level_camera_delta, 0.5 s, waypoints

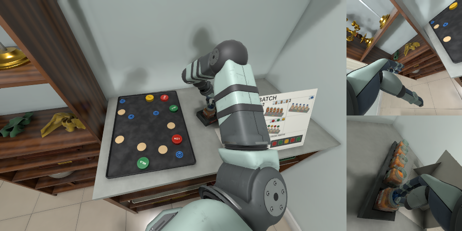R 215 523 539, 0 100 -1, 100 0 6, 9, tips 13 26 105, 20 47 106, 5 48 105, -9 35 50. L -382 319 33, 0 100 0, 62 0 -78, 81, tips 13 10 103, 18 -89 104, 3 -89 105, -11 -90 102. Base. Head -39 49. Camera 640, 0 75 66, 100 0 0

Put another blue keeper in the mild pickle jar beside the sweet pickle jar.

R452477501500479500507t500500500i500507499m500504500r500499505 L500500500 B500500500 E500500
